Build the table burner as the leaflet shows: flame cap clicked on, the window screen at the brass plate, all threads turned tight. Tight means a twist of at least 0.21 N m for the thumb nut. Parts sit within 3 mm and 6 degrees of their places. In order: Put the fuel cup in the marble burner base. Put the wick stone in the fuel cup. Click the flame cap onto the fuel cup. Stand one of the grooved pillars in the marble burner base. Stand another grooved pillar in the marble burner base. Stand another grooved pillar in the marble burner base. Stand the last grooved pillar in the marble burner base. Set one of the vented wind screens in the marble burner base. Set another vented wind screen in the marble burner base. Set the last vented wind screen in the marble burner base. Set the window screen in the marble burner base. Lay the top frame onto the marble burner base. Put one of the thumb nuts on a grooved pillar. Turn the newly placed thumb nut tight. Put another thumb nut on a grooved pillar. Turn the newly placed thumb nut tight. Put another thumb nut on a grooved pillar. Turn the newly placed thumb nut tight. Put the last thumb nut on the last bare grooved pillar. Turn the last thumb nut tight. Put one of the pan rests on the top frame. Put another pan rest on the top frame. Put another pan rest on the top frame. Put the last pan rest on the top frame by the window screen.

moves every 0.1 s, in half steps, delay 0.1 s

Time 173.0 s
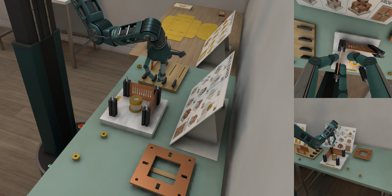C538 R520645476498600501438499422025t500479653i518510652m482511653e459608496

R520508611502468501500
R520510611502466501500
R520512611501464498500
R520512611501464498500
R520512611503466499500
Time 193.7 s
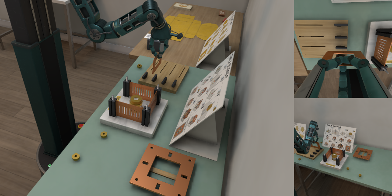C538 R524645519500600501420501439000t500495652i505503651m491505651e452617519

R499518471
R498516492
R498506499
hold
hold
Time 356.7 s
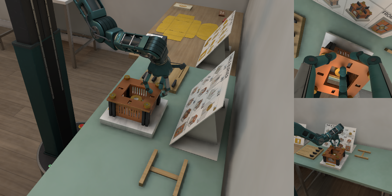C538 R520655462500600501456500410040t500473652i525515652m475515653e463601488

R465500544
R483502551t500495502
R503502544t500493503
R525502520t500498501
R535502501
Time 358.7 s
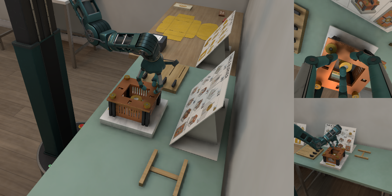C538 R514655467500600500456500410039t500474651i525515652m475515653e457608493

R525502520t500498501
R539500498
R540500473
R537498455
R518500448t500505499
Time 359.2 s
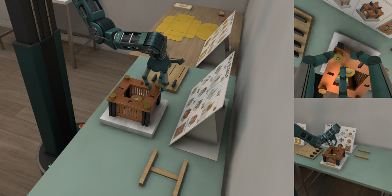C538 R521655469500600501457500410046t500465654i525515652m475515653e461605493

R499500452t500508498
R475500475t500507498
R460498501t500502499
R457500527t500499500
R465500544
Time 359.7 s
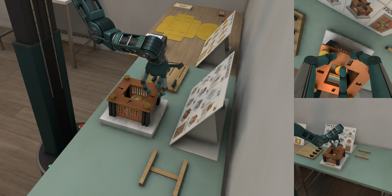C538 R518655462500600500456500410040t500473652i525515652m475515653e461603489

R483502551t500495502
R502502546
R522502530t500496501
R531502515t500499500
R531500507
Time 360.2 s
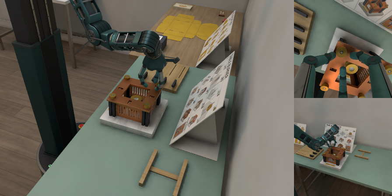C538 R517655472500600500456500410042t500470653i525515652m475515653e457609496

R527500505t500501500
R517500503
R511500502
hold
hold
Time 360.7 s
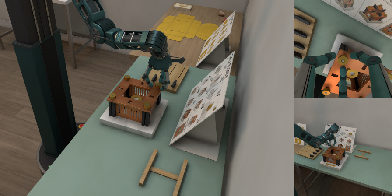C538 R522655473500600500456500410042t500471653i525515652m475515653e461607496

hold
Rt500506500i496498500m505497500
hold
Rt500506500i496498500m505497500
Rt500506500i496498500m505497500
Rt500506500i496498500m505497500
Rt500506500i496498500m505497500
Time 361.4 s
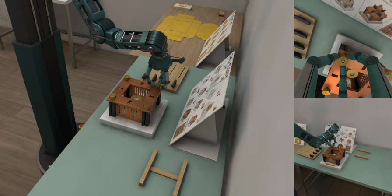C538 R522655473500600500456500410030t500478653i521512652m480512653e461607496

Rt500500499i496497500m505497500
Ri496497500m501499499
Rt500507497i494497497m507496496
Rt500519493i483490490m519489489
Rt500523489i477487485m525486484
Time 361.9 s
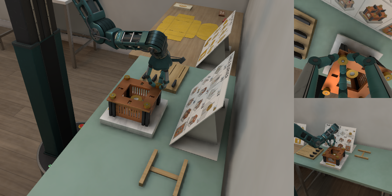C538 R522655473500600500456500410023t500480653i517510653m483510653e461607496

Rt500523488i476486484m526485483
Rt500524487i474485482m528483480
Rt500520490i478487486m524486485
Rt500522488i475485483m527484482
Rt500525486i473484481m529483479
Rt500527485i470482478m532481476
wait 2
R499498497500524500500
R499498497500548500500
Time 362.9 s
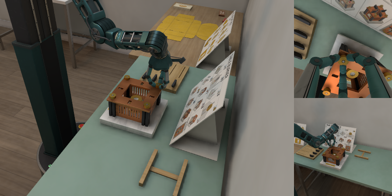C538 R522655474500600500455500411020t500482652i516509652m484509652e461607496

R498498499498558499500
R498498499498560499500
R498498499500560500500
R498498499500560500500
R497498501500560500500
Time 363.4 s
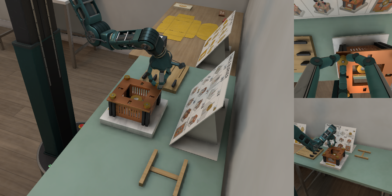C538 R522655473500600500416500446019t500482652i516509652m484509652e455612500

R497498501500560500500
R497498501500560500500
R496498502498556499500
R498498503498538499500
hold
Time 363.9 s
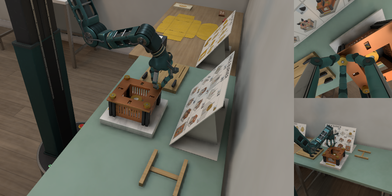C538 R522655473500600500400500493019t500482653i515509651m484509653e451615505

Rt500528484i472484479m532480475
Rm531481476
R502498501500504500500m531480476
R502498501500518500500m531480476
R502498501500534500500m531480476
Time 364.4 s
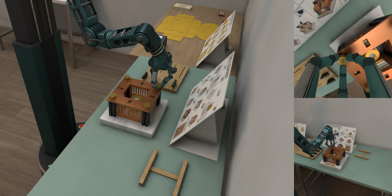C538 R522655473500600500400500498019t500481653i515509651m485509652e450616506

R503498499500540500500m531480476
R503500499500540500500i472484480m530480476
R499500497499526502500i470483478m530480476
Rm529481477
Rt500525485m529481477
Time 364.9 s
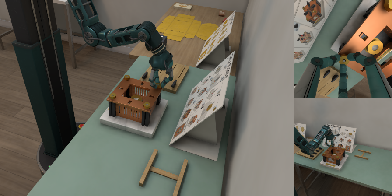C538 R523655474500600500403500524019t500484652i518510652m486508652e450617509

Rm529481477
R498500499500500500500m529481477
Ri468481477m529482477
Rm529482477
Rm529482478
R500500500500500500500
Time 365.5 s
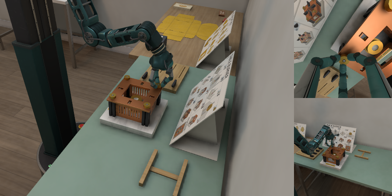C538 R523655474500600500403500524019t500484652i518511652m486508652e450617509

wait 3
Rt500523486i469482478m528483479
Rt500512495i484490492m514491492
Rt500499500i499500500m500500501
Ri501500500m499500500
Rt500498500m499501500
Rt500499499i501501499m499501499
Rt500497499i502501499m498501499
Rt500489500i508505500m491505500
